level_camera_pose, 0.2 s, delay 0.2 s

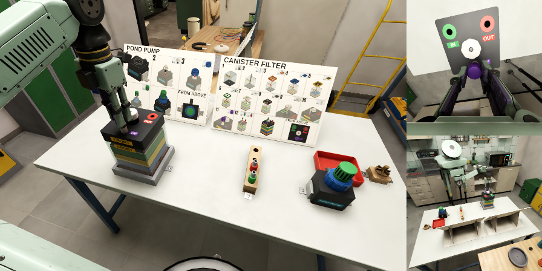R -222 307 400, 0 100 0, 88 0 -47, 27. Base. Head 0 44. Camera 558, 0 69 73, 100 0 0
R444577350500600500588500453027 B500500500 E500500

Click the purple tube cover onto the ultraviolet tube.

R444578350500600500588500452000
